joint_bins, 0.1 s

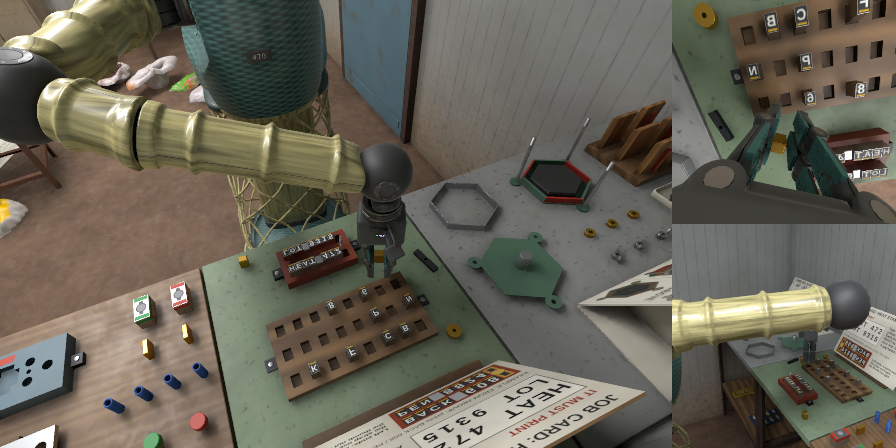R joints 97 12 71 94 95 73 -83, 702 148 936, 1 0 -100, -29 -96 0, 19. Torso joints 714. Base. Camera 1083 16 1529, -64 9 -76, 22 97 -6

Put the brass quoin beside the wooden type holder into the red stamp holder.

132 130 128 131 132 128 166 19 128 128 128 128
